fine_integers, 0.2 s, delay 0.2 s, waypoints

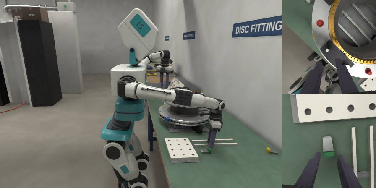R 554 -169 61, -6 0 -100, 9 100 0, 41. L 281 261 314, 0 0 -100, 87 -49 0, 32. Base. Camera 215 -1169 665, -8 96 -28, 100 9 -1
55390,-16928,6099,-1394,-30826,-36,4130,28074,26058,31375,27098,15865,12,3241,0,0,0

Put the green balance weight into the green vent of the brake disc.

55820,-16843,6070,2476,-31325,64,4130,28058,26038,31426,27116,15740,-22,3241,-4,6,-2
